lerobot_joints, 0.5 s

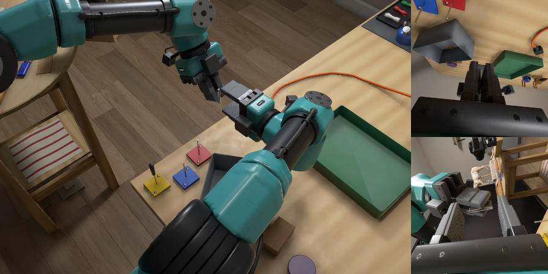R joints -7 63 52 72 75 159, 778 48 173, 0 100 -4, -1 -4 -100, 54. L joints -12 51 59 11 68 98, 765 90 170, -1 -50 -87, 100 0 -1, 9. Camera 362 -369 810, 38 47 -79, 73 -68 -6
{"right_j1.pos": -7.2, "right_j2.pos": 63.0, "right_j3.pos": 51.7, "right_j4.pos": 71.9, "right_j5.pos": 74.6, "right_j6.pos": 159.5, "right_grip.pos": 57, "left_j1.pos": -11.7, "left_j2.pos": 51.5, "left_j3.pos": 59.2, "left_j4.pos": 10.5, "left_j5.pos": 68.0, "left_j6.pos": 98.0, "left_grip.pos": 9}

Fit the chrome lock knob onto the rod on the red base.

{"right_j1.pos": -3.8, "right_j2.pos": 56.8, "right_j3.pos": 66.7, "right_j4.pos": 74.2, "right_j5.pos": 75.9, "right_j6.pos": 149.6, "right_grip.pos": 57, "left_j1.pos": -11.1, "left_j2.pos": 47.5, "left_j3.pos": 69.8, "left_j4.pos": 11.1, "left_j5.pos": 61.6, "left_j6.pos": 96.0, "left_grip.pos": 0}
